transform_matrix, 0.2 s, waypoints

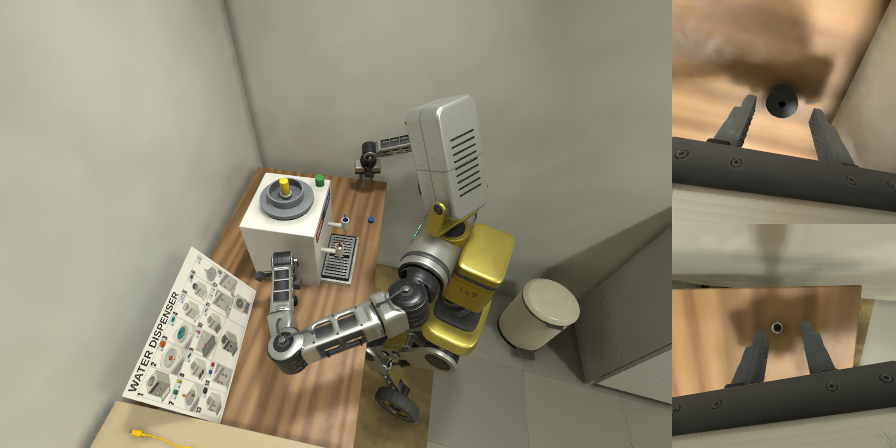R 483 -434 56, 14 -25 -96, -85 -53 2, 36. L 433 228 46, 0 0 -100, 34 -94 0, 60. Base. Camera 7 610 1066, 34 -55 -76, -86 -51 -1
right matrix: 0.512 -0.848 0.136 0.483 -0.812 -0.529 -0.246 -0.434 0.280 0.015 -0.960 0.056; gripper: 0.036
left matrix: 0.939 0.345 0.003 0.433 0.345 -0.939 0.002 0.228 0.003 -0.001 -1.000 0.046; gripper: 0.060
base: 0.000 0.000 0.000

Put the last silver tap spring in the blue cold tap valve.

right matrix: 0.498 -0.854 0.148 0.492 -0.816 -0.520 -0.253 -0.436 0.293 0.005 -0.956 0.049
left matrix: 0.939 0.345 0.002 0.433 0.345 -0.939 0.001 0.228 0.003 0.000 -1.000 0.046
